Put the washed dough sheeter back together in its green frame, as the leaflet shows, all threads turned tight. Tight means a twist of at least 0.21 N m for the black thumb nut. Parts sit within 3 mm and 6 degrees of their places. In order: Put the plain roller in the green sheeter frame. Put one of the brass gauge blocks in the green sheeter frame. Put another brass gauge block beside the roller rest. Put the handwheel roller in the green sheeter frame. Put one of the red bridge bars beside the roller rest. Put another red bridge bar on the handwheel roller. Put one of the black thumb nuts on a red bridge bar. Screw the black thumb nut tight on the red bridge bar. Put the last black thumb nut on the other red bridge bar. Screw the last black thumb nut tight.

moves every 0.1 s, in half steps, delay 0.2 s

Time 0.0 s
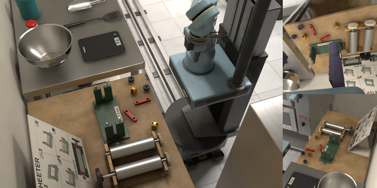C552 R546704454500600500533500405072e567658532

hold
R500504500
R500514500e500514500
R500526500e500530500
R500538500e500540500
R500548500e500542500
R500552500e500542500
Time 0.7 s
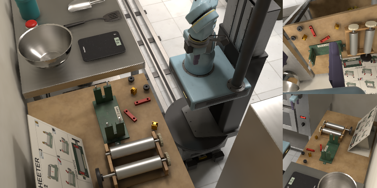C552 R546709454500600500533500405072e567661532

R500546500e500540500
R500540500e500540500
R500538500e500540500
R500540500e500540500
R500538500e500540500
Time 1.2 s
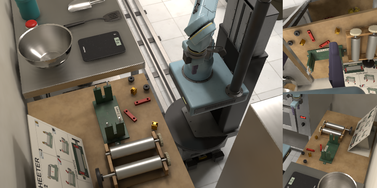C552 R546722454500600500533500405072e567673532

R500540500e500542500
R500542500e500542500
R500542500e500542500
R500540500e500542500
R500534500e500542500
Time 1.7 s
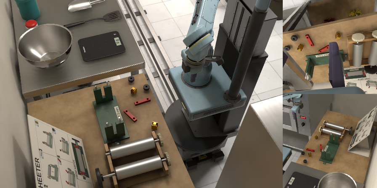C552 R546733454500600500533500405072e567684532

R500520500e500532500
R500508500e500514500
hold
hold
hold
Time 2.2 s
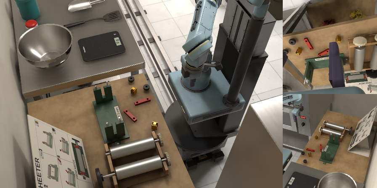C552 R546739454500600500533500405072e567693532

R498502499500496500500
R489506491499480502500
R477510484500460504500
R466516475499442506500
R459520471500430507500
R457520470502426508500
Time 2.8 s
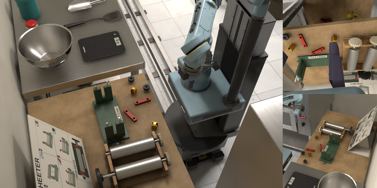C552 R544740452499600500547500412072e566693530

R457520470501426510496
R457518470501426510500
R457518470504426509500
R457520470506426510500
R457520470506426510500
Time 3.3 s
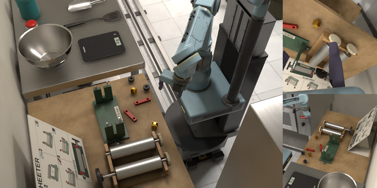C552 R532745444492600497593507463068e563695522

R457520470506426510500
R457520470506424510500
R459518471508426510500
R456520469510426511500
R457524467509426512500
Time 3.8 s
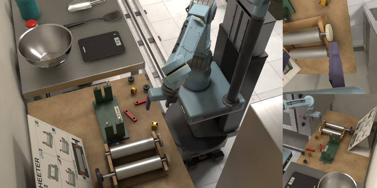C552 R520751435485599495593516534068e558697514

R457524470511428513500
R456524469513428513500
R454528468513426513500
R453532470513428513500
R451536469515428514500e475522469
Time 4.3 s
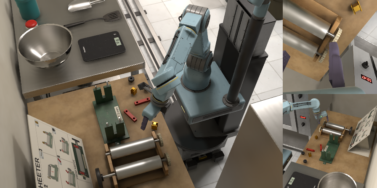C552 R508757427478597494546516587068e550701505

R449546468515430514500
R451552469515434514500
R458552477511454509500
R476544486504476505500
R489524496501490503500
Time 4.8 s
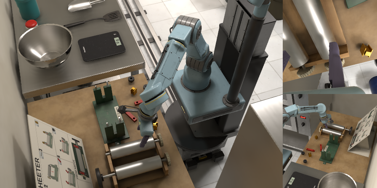C552 R494769418472595491479503598068e542708496

R497508498
R500500500
hold
R499504502
R490522501
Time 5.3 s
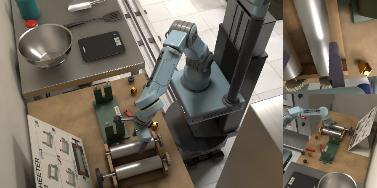C552 R490775416471595490469500595068e539710494

R483542501
R481548500
R487542499
R491534495
R494524494
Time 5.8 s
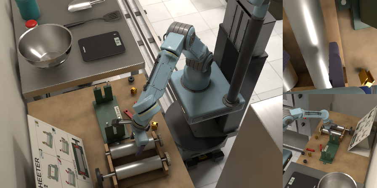C552 R488782417470595490469500595068e536712493

R496514495
R498504499
hold
R500498500501500498472
R500500500
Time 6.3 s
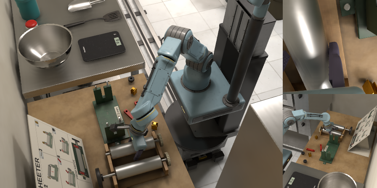C552 R486788416470595490469500595068e534714491

hold
hold
hold
hold
hold
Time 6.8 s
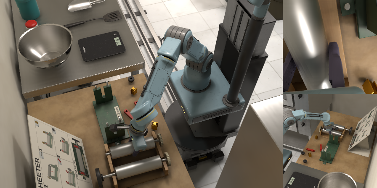C552 R486788416471595491469500595049e534714490

hold
R499484502
R499466502
R499442502499502502500
R501430503497504501500
R498412508497510498500
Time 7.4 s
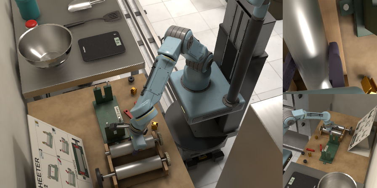C552 R486784416471595492469499595049e535714491

R493400516498520496500
R487410525499528495500
R486436527499532495500
R484456527499536495500
R485466529499536495500
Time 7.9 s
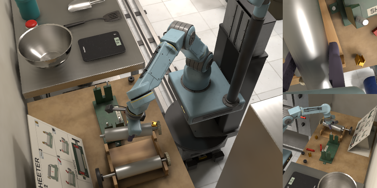C552 R483761421473596497489500599049e537711494

R485474529498534496500
R485476529499536497500
R485478529499536497500
R485480529499534497500
R485478529499534497500
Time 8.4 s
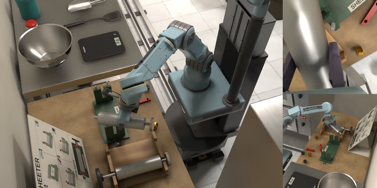C552 R480755428477597505520500598049e536711494

R485478529500536500500
R485480529502536501500
R485478529500536500500
R484478527502534501500
R485478529502534501500
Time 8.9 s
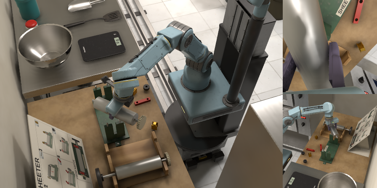C552 R476751436481597513552499585049e534712494

R485478529501534503500
R484480530502534504500
R485486529502534504500
R485494529504536505500
R485508529504536505500
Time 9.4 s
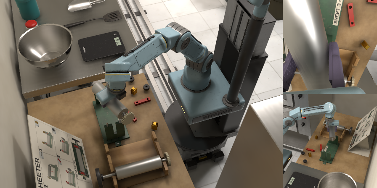C552 R471747444486597521578498563049e532713493

R485528526504532505500
R487556522504526505500
R491576518501520505500e508494502
R498572508500512504500
R501550503
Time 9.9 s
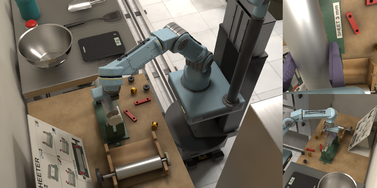C552 R467757451490595529593498537049e530714493

R502522501
hold
hold
hold
R501494505505500503500
R502494513510500503500
